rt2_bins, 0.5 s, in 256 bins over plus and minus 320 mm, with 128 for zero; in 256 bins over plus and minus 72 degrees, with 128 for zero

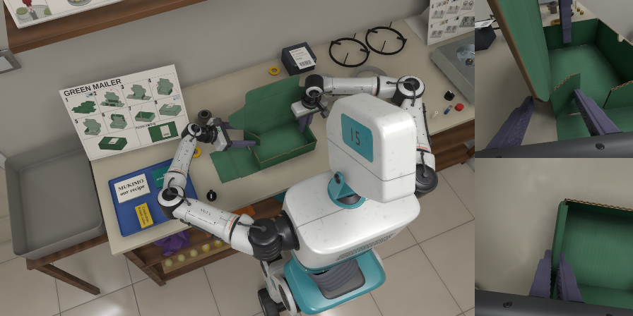R 481 -124 40, 0 0 -100, -3 100 0, 9. L 537 95 30, 0 -85 -53, -100 0 0, 73. Base. Camera -202 395 1280, 46 -16 -87, -36 -93 -2

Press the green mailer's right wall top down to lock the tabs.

0 128 128 128 128 128 128 243 120 145 131 145 128 131 115 128 128 128
